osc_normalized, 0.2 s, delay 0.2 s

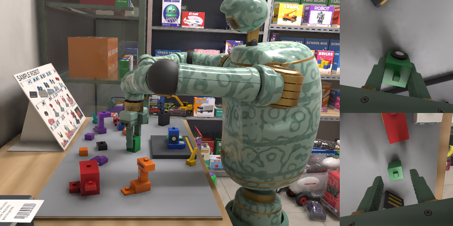R 446 -337 72, 0 0 -100, 12 -99 0, 47. L 482 8 40, 0 0 -100, -50 -87 0, 35. Base. Camera 436 1020 416, -7 -97 -25, -100 6 5

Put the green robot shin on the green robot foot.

[0.000, 0.000, 0.000, 0.000, 0.000, 0.000, 0.14, -0.045, -0.021, 0.092, 0.000, -0.001, -0.081, 1.00, 0.000, 0.000, 0.000]
